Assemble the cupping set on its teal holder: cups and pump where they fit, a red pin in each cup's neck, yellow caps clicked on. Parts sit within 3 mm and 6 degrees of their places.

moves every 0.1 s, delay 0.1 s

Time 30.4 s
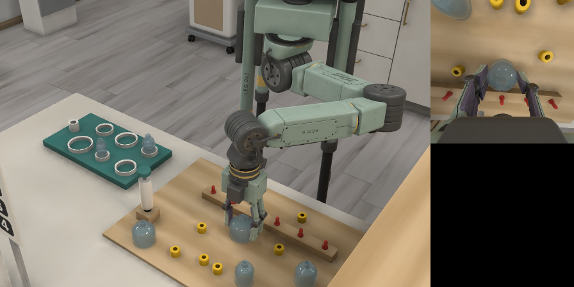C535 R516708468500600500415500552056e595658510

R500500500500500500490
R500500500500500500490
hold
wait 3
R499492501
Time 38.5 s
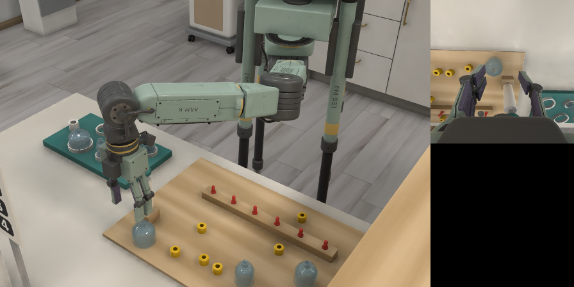C535 R457691465500600500419500559066e537647503

R506510499
R501506500
hold
hold
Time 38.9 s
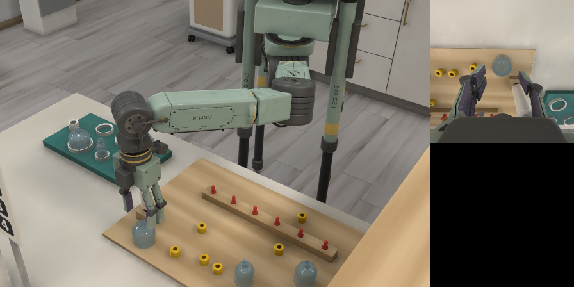C535 R461695464500600500420500560066e542649501

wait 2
R500505500
R500511500
R500518500
R500521500
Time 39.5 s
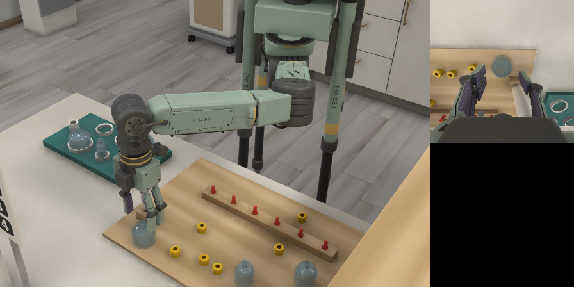C535 R461697464500600500420500560065e542650501

R500522500
R500519500
R500515500
R500510499
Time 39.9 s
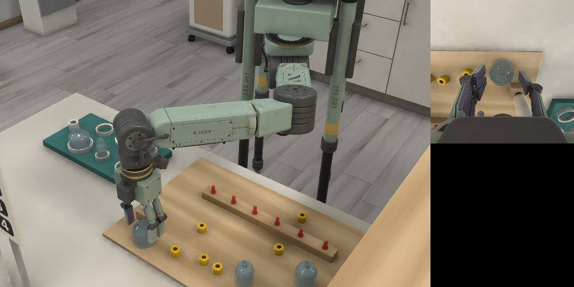C535 R461705464500600500420500560066e543654500

R500505500
hold
R500500500
R500500500500500500460
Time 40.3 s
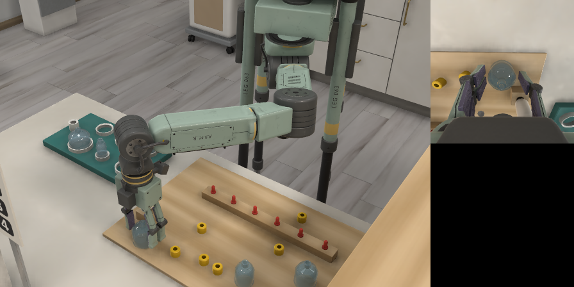C535 R461708464500600500420500560066e544655500

R500500500500500500460
R500500500500500500460
R500500500500500500460
R500500500500500500460
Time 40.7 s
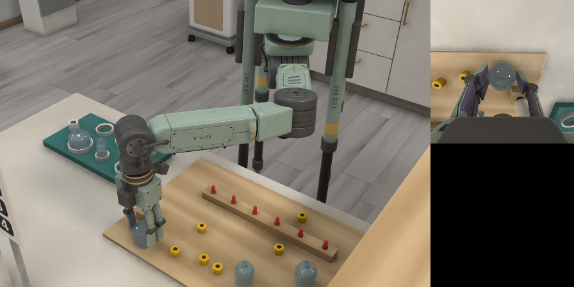C535 R461708464500600500420500560051e544655500

R500500500500500500490
R500500500500500500490
R500500500500500500490
hold
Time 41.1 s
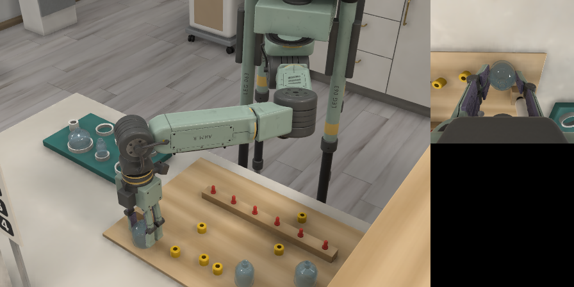C535 R461708464500600500420500560050e544655500

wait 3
R500491500
R500481500
R497467501
R494459503
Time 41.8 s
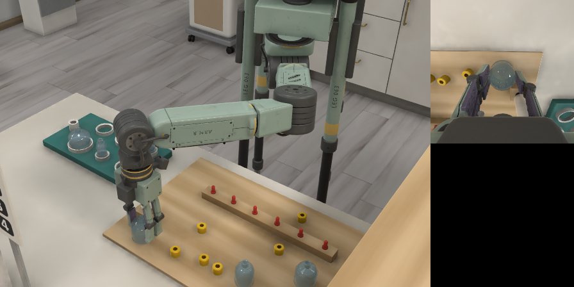C535 R461705464500600500420500560049e543653500

R485455508
R475457513
R464471522
R458486530
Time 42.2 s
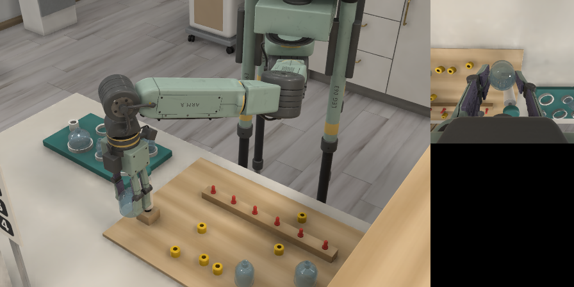C535 R454686468500600501420499560049e536646503

R464497540e477493509
R473500548
R483500555
R489500557
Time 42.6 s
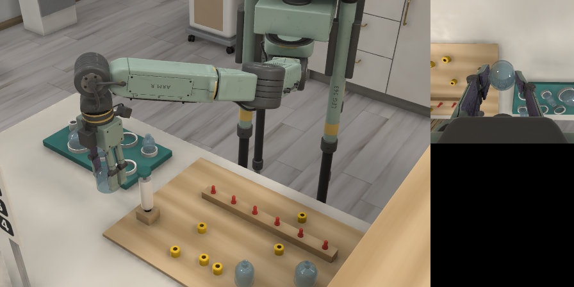C535 R440684485500600500420500560049e526642507

R495501557
R497501558
R500501557
R501501557
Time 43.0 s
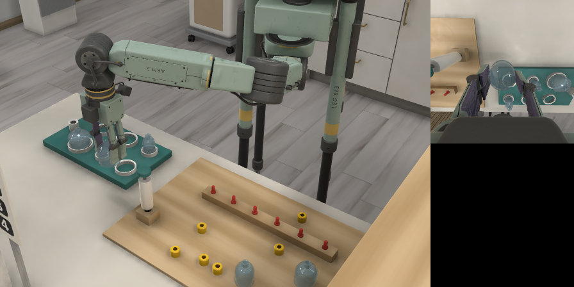C535 R438684508500600500420500560049e527640508

R502501558
R502501559e491503501
R502503559e487506501
R502507556
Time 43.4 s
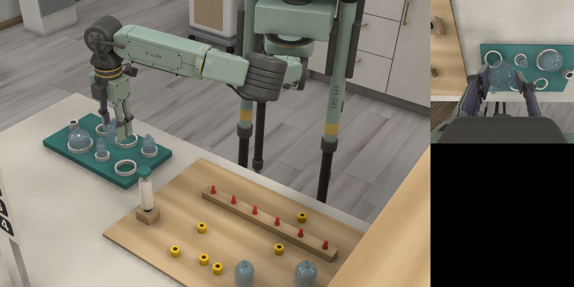C535 R439685532500600500420500560049e526638509

R501516552
R502523544
R501529531
R501528516
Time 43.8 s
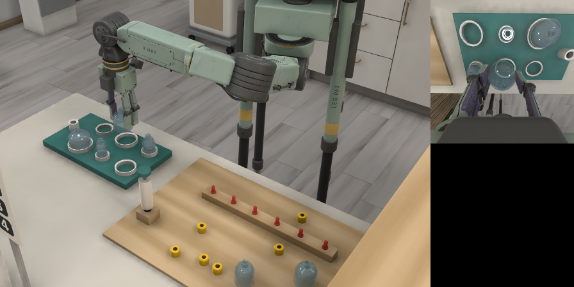C535 R440692552500600500420500560049e520639510

R500521506
R500513502500500500500
R500506500
hold
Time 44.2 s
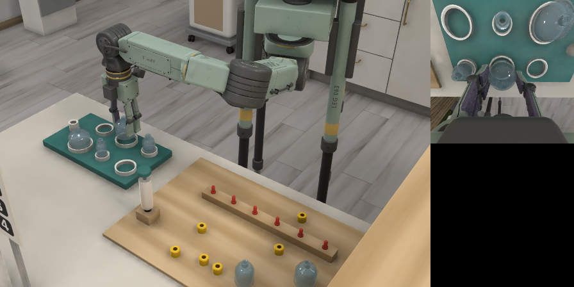C535 R440699555500600500420500560049e518643510

hold
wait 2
R500503499
R500507499
R500510499
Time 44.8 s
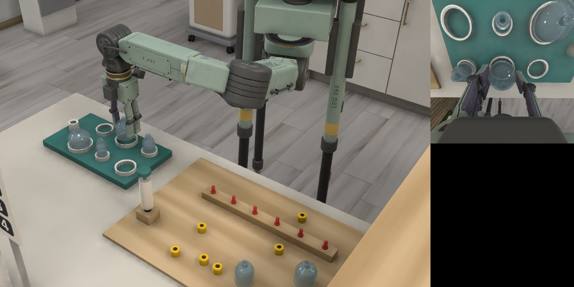C535 R440700555500600500420500560049e518643510

R500510500
R500509500
R500507500
hold
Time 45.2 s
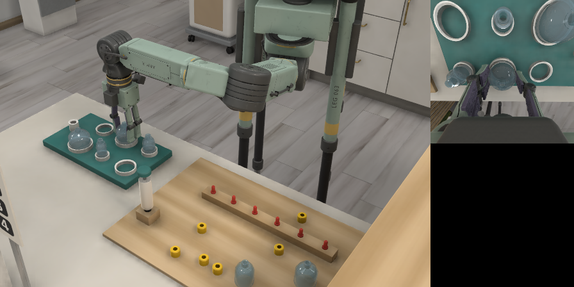C535 R440704555500600500420500560049e518645509

hold
R500501500500500500516
hold
hold
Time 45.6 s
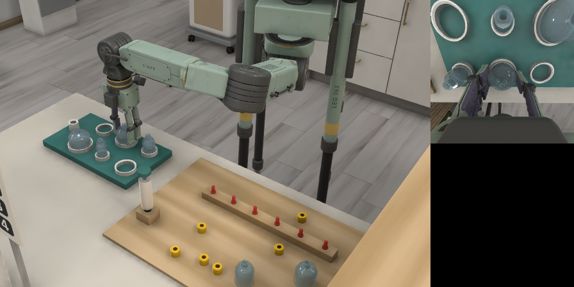C535 R440705555500600500420500560050e518645509

hold
hold
hold
hold
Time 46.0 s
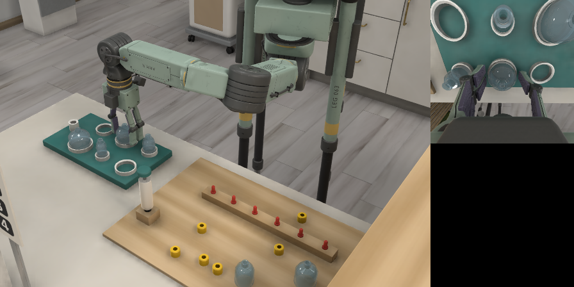C535 R440705555500600500420500560066e518646509

hold
R500491500
R501481499
R502468496
R506463490500500500496
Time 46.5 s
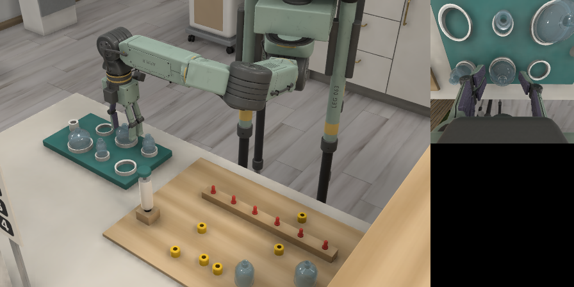C535 R440700554500600500420500560066e518644509

R515469475500498500500
R525480461500496500492
R531492452500494500500
R532498450500493500495
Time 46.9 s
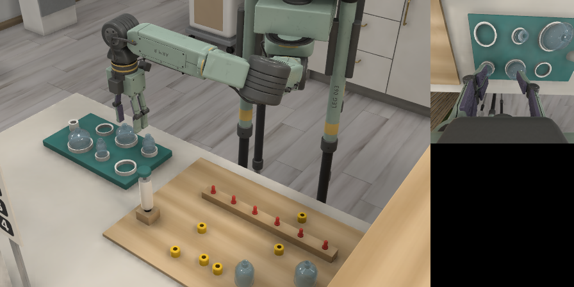C535 R447689543499600500418500557057e527640508

R532500450500493499500
R532501449500492499500
R531501450500492499500
R532501449500491499500e539502499
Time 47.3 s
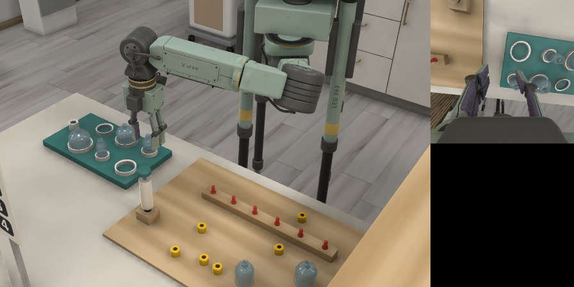C535 R460689522500600500412499548053e545642503

R532501449500490500500e537502501
R531500451499490500500e533504501
R532501450499490500500e529506501
R531501450499490499500
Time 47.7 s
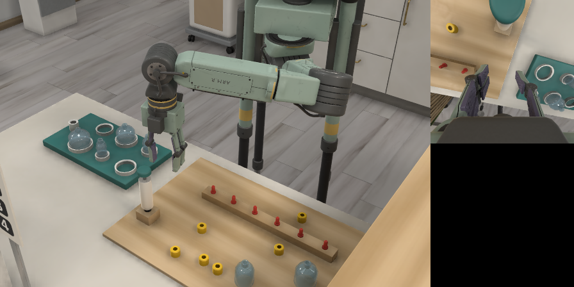C535 R473689502500600500407499536053e561644503

R532501450500490499500
R532500451500490500500
R532500449499490500500
R531501450499490500500
